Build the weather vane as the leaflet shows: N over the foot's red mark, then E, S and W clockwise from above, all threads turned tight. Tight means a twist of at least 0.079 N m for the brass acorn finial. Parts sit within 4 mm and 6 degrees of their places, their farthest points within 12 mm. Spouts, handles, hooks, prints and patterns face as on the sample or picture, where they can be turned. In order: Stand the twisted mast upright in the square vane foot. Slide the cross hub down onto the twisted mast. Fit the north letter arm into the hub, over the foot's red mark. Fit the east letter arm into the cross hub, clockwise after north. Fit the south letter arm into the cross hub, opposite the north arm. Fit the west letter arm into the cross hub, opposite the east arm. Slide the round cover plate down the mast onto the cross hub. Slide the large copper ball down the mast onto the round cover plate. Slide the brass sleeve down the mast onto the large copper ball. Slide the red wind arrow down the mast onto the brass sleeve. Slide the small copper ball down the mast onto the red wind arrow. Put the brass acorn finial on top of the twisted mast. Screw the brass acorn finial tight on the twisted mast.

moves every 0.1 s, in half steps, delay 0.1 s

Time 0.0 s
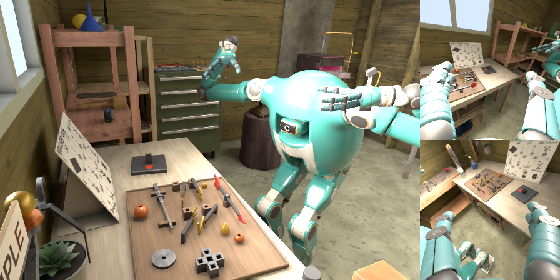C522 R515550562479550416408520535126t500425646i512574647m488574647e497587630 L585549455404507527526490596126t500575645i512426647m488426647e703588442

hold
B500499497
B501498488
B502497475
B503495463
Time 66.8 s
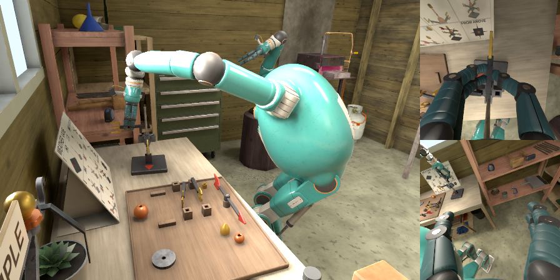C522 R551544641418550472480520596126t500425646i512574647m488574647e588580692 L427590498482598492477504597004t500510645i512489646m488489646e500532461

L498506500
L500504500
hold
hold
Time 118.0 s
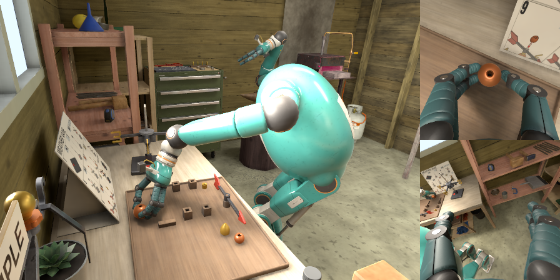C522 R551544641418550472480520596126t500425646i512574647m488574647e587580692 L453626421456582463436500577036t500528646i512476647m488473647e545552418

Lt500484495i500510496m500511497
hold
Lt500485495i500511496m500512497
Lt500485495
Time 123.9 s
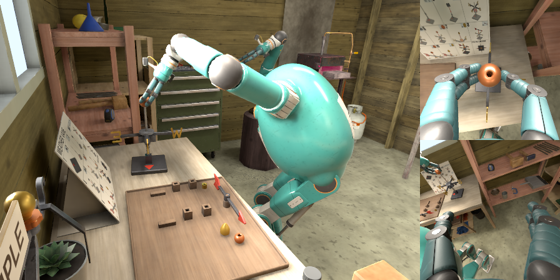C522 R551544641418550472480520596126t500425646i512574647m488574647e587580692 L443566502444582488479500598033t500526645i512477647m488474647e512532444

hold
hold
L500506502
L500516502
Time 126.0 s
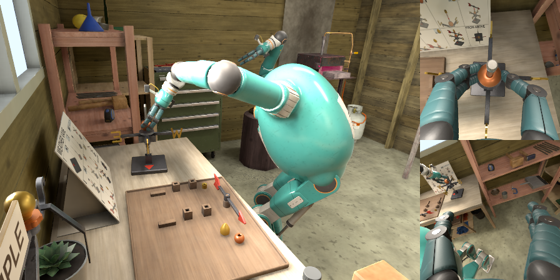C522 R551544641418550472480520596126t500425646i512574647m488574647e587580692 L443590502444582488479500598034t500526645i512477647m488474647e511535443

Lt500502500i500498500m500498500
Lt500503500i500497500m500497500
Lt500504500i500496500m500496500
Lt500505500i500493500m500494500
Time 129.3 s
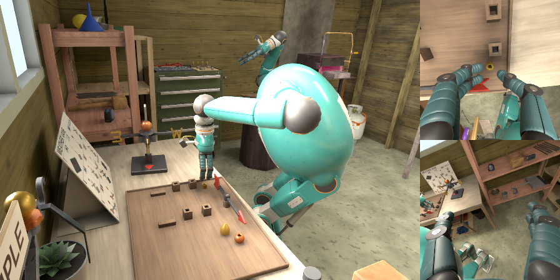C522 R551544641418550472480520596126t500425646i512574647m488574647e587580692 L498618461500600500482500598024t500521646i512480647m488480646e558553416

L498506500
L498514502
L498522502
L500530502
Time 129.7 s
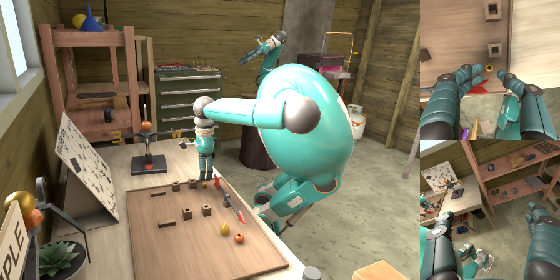C522 R551544641418550472480520596126t500425646i512574647m488574647e587580692 L498621461500600500482500598024t500521646i512480647m488480646e557553416

L500532500
L500528500
L500520500
L500514500
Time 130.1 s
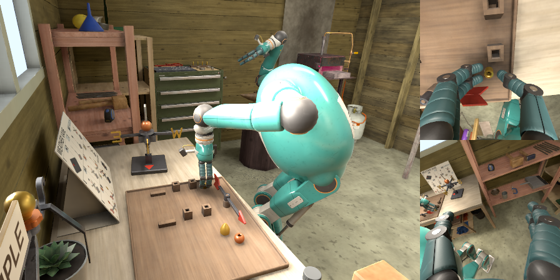C522 R551544641418550472480520596126t500425646i512574647m488574647e587580692 L498627461500600500482500598024t500521646i512480647m488480646e556553416

hold
L500502500
Lt500495500i500504500m500503500
Li500505500m500504500
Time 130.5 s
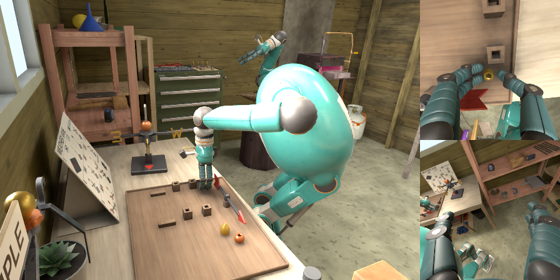C522 R551544641418550472480520596126t500425646i512574647m488574647e587580692 L498628461500600500482500598023t500521646i512480647m488480646e555553416

Lt500494500i500505500m500504500
Lt500495500i500505500m500504500
Lt500495500i500505500m500504500
Lt500495500i500505500m500504500
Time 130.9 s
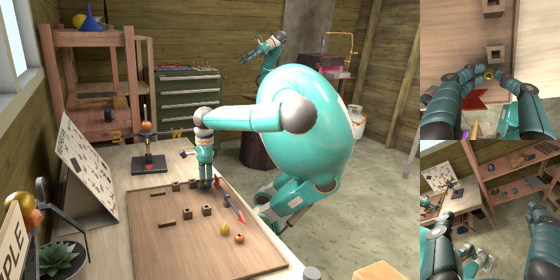C522 R551544641418550472480520596126t500425646i512574647m488574647e587580692 L498628461500600500482500598012t500514646i512486647m488485647e555553416

Lt500499500i500505500m500499500
Li500505500m500499500
Li500506500
Lt500500499i500506499
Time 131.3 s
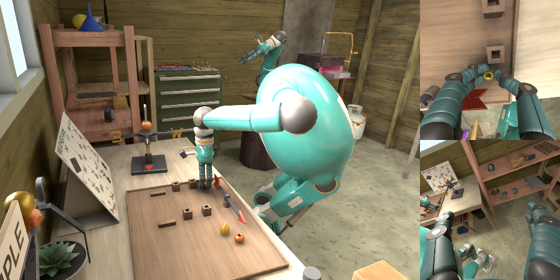C522 R551544641418550472480520596126t500425646i512574647m488574647e587580692 L498628461500600500482500598010t500514646i512491647m488484647e555553416

Lt500495498i500503498m500503499
Lt500494498m500504499
Lt500494498
Lt500494498i500503499m500504499
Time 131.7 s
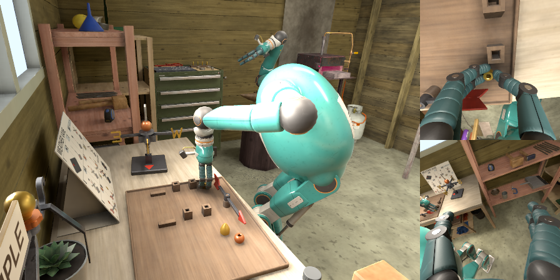C522 R551544641418550472480520596126t500425646i512574647m488574647e587580692 L498628461500600500482500598007t500512645i512492646m488484647e555553416

Li500504498m500505498
Lt500494498m500506498
hold
L500496500
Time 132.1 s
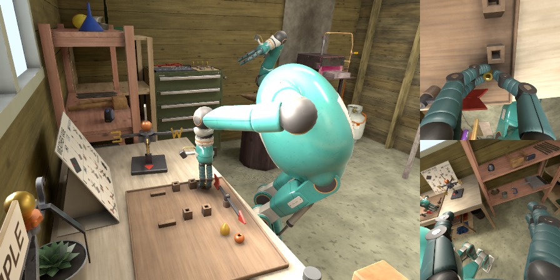C522 R551544641418550472480520596126t500425646i512574647m488574647e587580692 L498628461500600500482500598006t500512645i512493646m488484647e555553416

L500482500
L500466502
L496450504498500504500e510492499
L491436507497500510500
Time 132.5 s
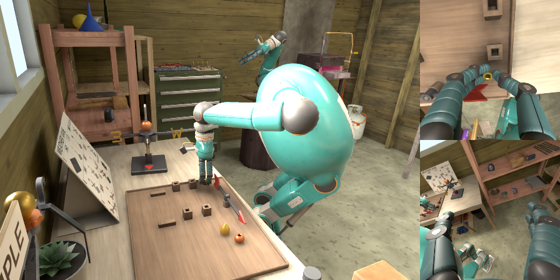C522 R551544641418550472480520596126t500425646i512574647m488574647e587580692 L498621462498600500482500598006t500512645i512493646m488484647e557552416

L480422518496500521500
L467412530495500529500
L454410539495498531500i500503499m500506498
L443410546495498531500t500493497m500507498
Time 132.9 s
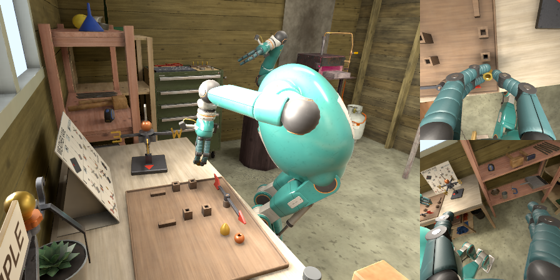C522 R551544641418550472480520596126t500425646i512574647m488574647e587580692 L490603467479598496482500598006t500511645i512493646m488484647e554553416

L435412551497498526500t500492497i500504499
L432416556498498520500m500508497
L428420558499498512500i500505498
L426424558
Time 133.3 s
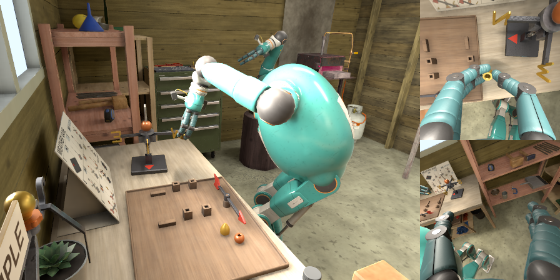C522 R551544641418550472480520596126t500425646i512574647m488574647e587580692 L475584479465593494480499598005t500511645i512493646m488484647e537546422

L424428561501500494500t500494497i500504498
L420430561502500486500t500495498i500502499m500506498
L422436559504498477500
L425442554505498471500t500493497e418460593
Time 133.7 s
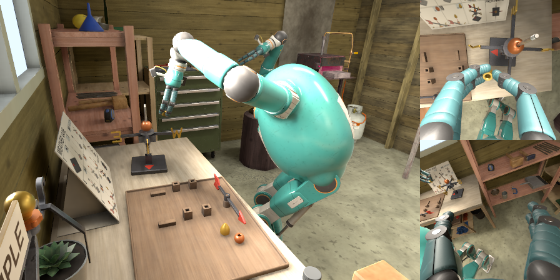C522 R551544641418550472480520596126t500425646i512574647m488574647e587580692 L458569492475597495480500598005t500511645i512493646m488485646e517535438

L434454545507498469500i500503499m500507497e426470595
L448470536507498469500
L468488522505500475500t500495498i500502500m500506498
L485506510502500486500
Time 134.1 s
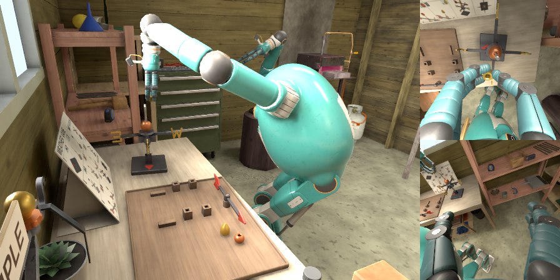C522 R551544641418550472480520596126t500425646i512574647m488574647e587580692 L448562500498600499479500598005t500511645i512493646m488484646e503530456

L494506503501500494500
L498502500i500503499
hold
hold
hold
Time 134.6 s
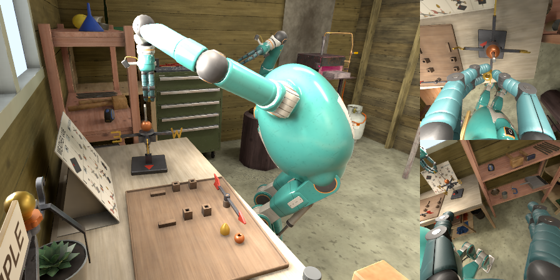C522 R551544641418550472480520596126t500425646i512574647m488574647e587580692 L447563501500600500479500598006t500511645i512493647m488484646e502530458

hold
L492500503
L483500506
L477504507
L475508507
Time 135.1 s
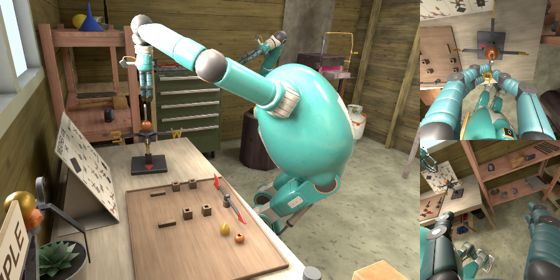C522 R551544641418550472480520596126t500425646i512574647m488574647e587580692 L444563502500600500479500598006t500511645i512493647m488484646e501530461

L483510506
L492508503
L498504500
hold
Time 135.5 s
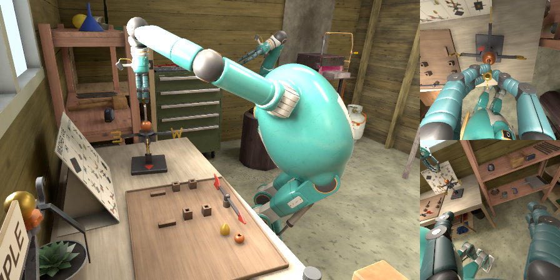C522 R551544641418550472480520596126t500425646i512574647m488574647e587580692 L441565502500600500479500598006t500511645i512493647m488484646e500530462

hold
L500502500
L500506500
L500510500
L500510500
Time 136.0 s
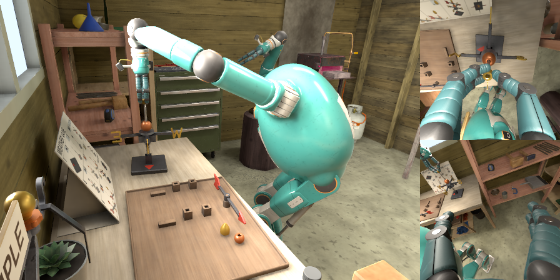C522 R551544641418550472480520596126t500425646i512574647m488574647e587580692 L441566502500600500479500598006t500511645i512493647m488484646e500530462

L500510500
L500512500
L500510500
hold
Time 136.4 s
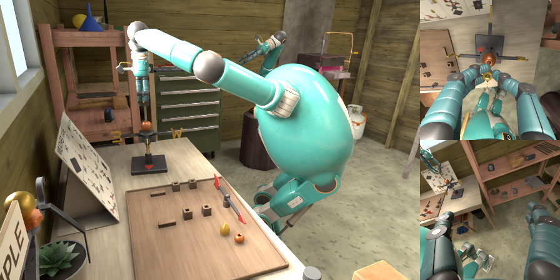C522 R551544641418550472480520596126t500425646i512574647m488574647e587580692 L441568502500600500479500598006t500511645i512493647m488484646e500531461

hold
hold
L500508500
L500518500
L500534500
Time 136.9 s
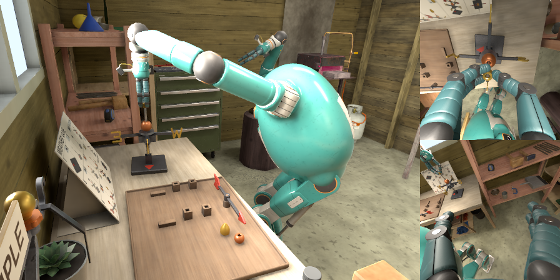C522 R551544641418550472480520596126t500425646i512574647m488574647e587580692 L441570502500600500479500598006t500511645i512493647m488484646e500531461

L498546502
L498548500
L500542500
L500528500
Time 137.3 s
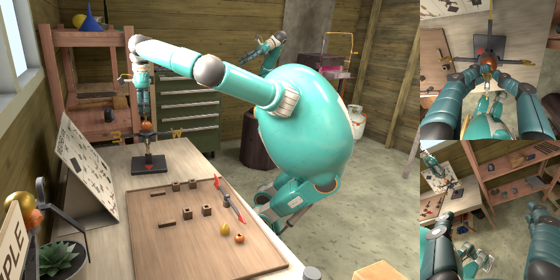C522 R551544641418550472480520596126t500425646i512574647m488574647e587580692 L441580503500600500479500598005t500511645i512493647m488484646e500534458

L500516500
hold
hold
hold
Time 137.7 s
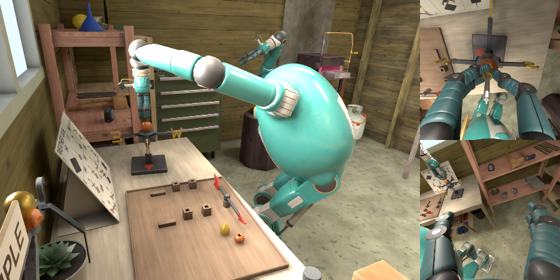C522 R551544641418550472480520596126t500425646i512574647m488574647e587580692 L441582503500600500479500598005t500511645i512493647m488484646e500534458

Lt500497499i500501499m500504499
Lt500501500i500501500m500501500
Lt500502500i500498500m500498500
Lt500503500i500497500m500497500
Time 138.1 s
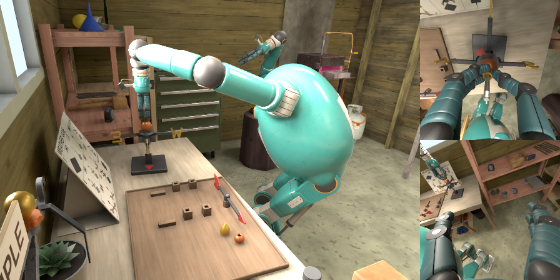C522 R551544641418550472480520596126t500425646i512574647m488574647e587580692 L441582503500600500479500598008t500513646i512493647m488483647e500534458

Lt500503500i500495500m500496500
Lt500506500i500488500m500493500
Li500487500m500493500
Lt500504500i500492500m500497500
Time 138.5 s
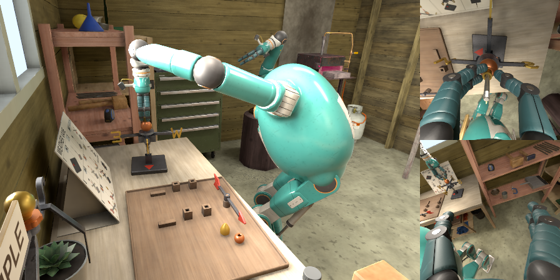C522 R551544641418550472480520596126t500425646i512574647m488574647e587580692 L441582503500600500479500598021t500518646i512483646m488477647e500534458

Li500497500m500502500
Lt500501500m500505500
Li500501500
hold
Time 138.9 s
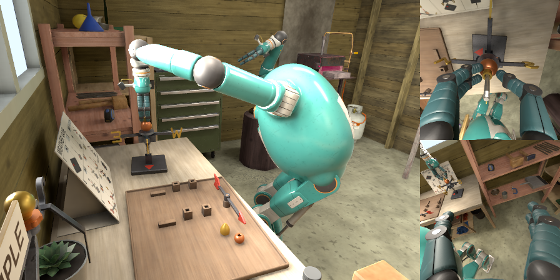C522 R551544641418550472480520596126t500425646i512574647m488574647e587580692 L441582503500600500479500598023t500520646i512480646m488480647e500534458

hold
L500482500t500503500i500497500m500498500
L500460500
L500436500t500503500
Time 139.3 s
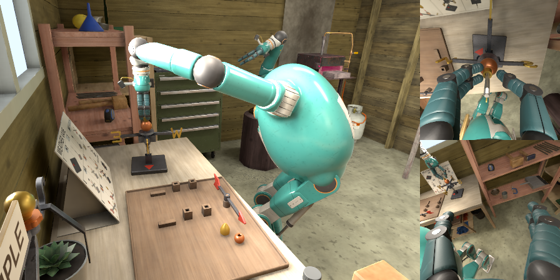C522 R551544641418550472480520596126t500425646i512574647m488574647e587580692 L441578503500600500479500598025t500522646i512479646m488479647e500533459

L504422498500500502500e498482516
L519432486496508515500m500499500
L535456470489518527500
L553486454485528532500
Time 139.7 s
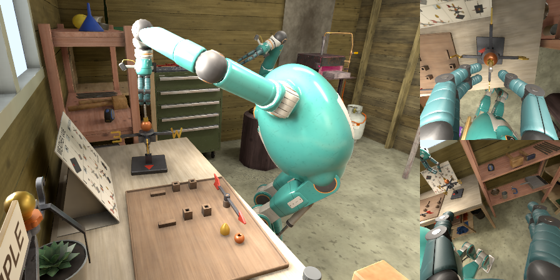C522 R551544641418550472480520596126t500425646i512574647m488574647e587580692 L445564499489599497485502599028t500523646i512478646m488478647e505530454

L566514443483536532500
L574530436481540528500
L579534433479540524500
L581536431478542516500
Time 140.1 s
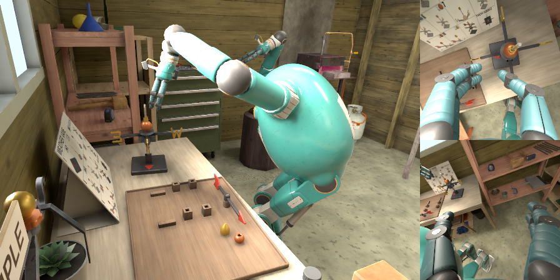C522 R551544641418550472480520596126t500425646i512574647m488574647e587580692 L460569485465593489512516598028t500523646i512478646m488478647e521537433

L583540429477542511500e593554428
L581542427478542504500e602554437
L581544427478540498500
L581546427479540492500
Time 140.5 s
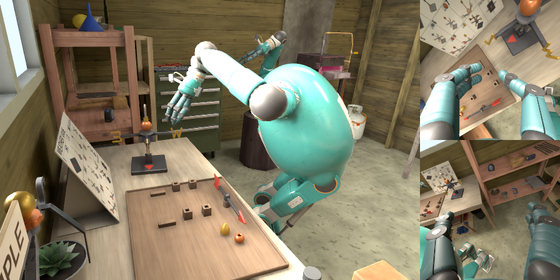C522 R551544641418550472480520596126t500425646i512574647m488574647e587580692 L478578470456589487540533585028t500523646i512478646m488478647e543550419

L581548427483540488500
L577548427486540481500
L577550429487540477500e618538493
L573552432491540473500e617520501
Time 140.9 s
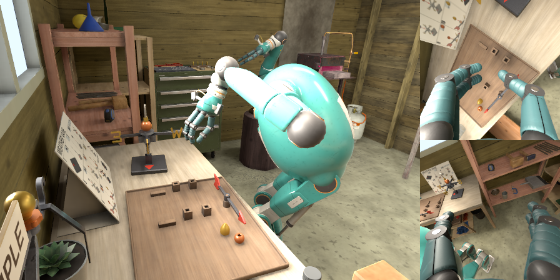C522 R551544641418550472480520596126t500425646i512574647m488574647e587580692 L495588454463592489568535565028t500523646i512478646m488478647e568563415

L571554432495540470500e604510511
L565558435499538468500e584496515
L560560439500536466500e560490514
L549558452502530466500
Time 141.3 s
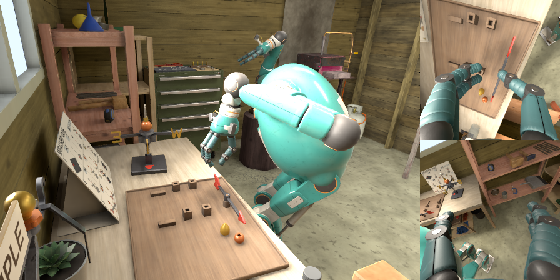C522 R551544641418550472480520596126t500425646i512574647m488574647e587580692 L510601440483598495589517542028t500523646i512478646m488478647e587563418

L536556464505524469500
L520548478506514479500
L509538491503506490500
L502520498500502496500
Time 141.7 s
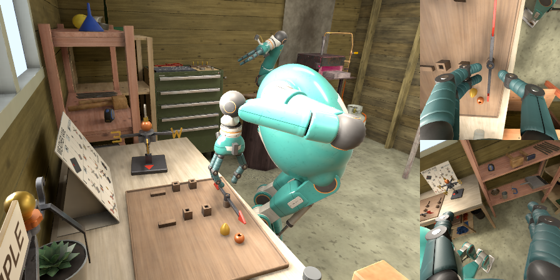C522 R551544641418550472480520596126t500425646i512574647m488574647e587580692 L516612435499600500595501531028t500523646i512478646m488478647e588564418

L500506500
hold
L500500500
hold
L500506500
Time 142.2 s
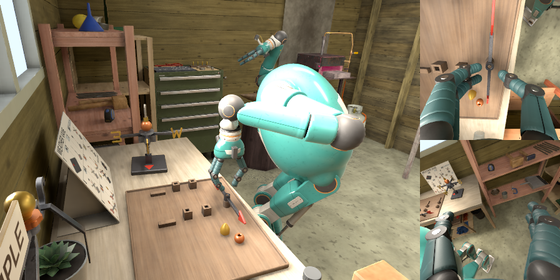C522 R551544641418550472480520596126t500425646i512574647m488574647e587580692 L516613435500600500595500531028t500523646i512478646m488478647e588564418

L500514502
L500524502502502500500
L500532500
L500534500
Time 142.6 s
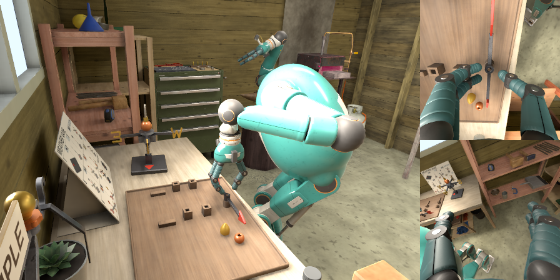C522 R551544641418550472480520596126t500425646i512574647m488574647e587580692 L516617435500600501595500530028t500523646i512478646m488478647e588566418

L502532500
L500524500
L500514500
L500506500
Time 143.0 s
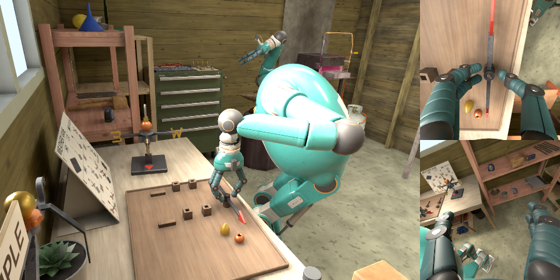C522 R551544641418550472480520596126t500425646i512574647m488574647e587580692 L516623435500600501595500530028t500523646i512478646m488478647e589568418

hold
hold
Lt500495500i500505500m500506500
hold
Lt500495500
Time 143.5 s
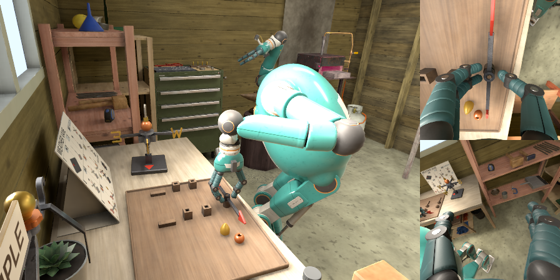C522 R551544641418550472480520596126t500425646i512574647m488574647e587580692 L516623435500600501595500530022t500520646i512481647m488481647e589568418

Lt500495500i500505500m500506500
Lt500495500i500505500m500506500
Lt500495500i500505500m500506500
Lt500500499i500505500m500501499
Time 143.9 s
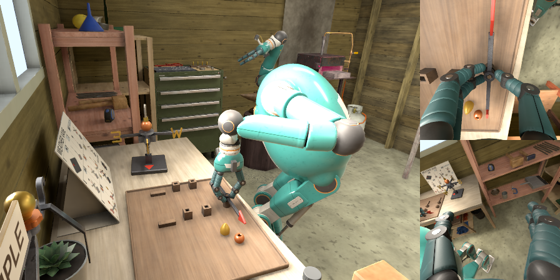C522 R551544641418550472480520596126t500425646i512574647m488574647e587580692 L516623435500600501595500530013t500516646i512486647m488486648e589568418

Lt500500499i500505500
Li500505500
Lt500496499i500501499m500504499
Lt500489496i500506497m500510497
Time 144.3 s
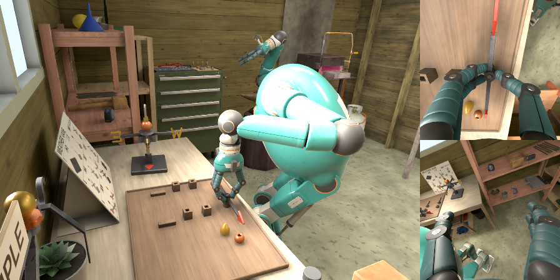C522 R551544641418550472480520596126t500425646i512574647m488574647e587580692 L516623435500600501595500530012t500517645i512489647m488486647e589568418

Lt500485494i500508496m500512496
hold
Li500509496
Lt500488495m500512496
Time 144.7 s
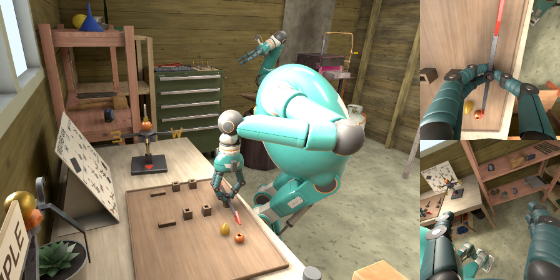C522 R551544641418550472480520596126t500425646i512574647m488574647e587580692 L516623435500600501595500530009t500514645i512489646m488487647e589568418

hold
hold
L500482500
L500464502
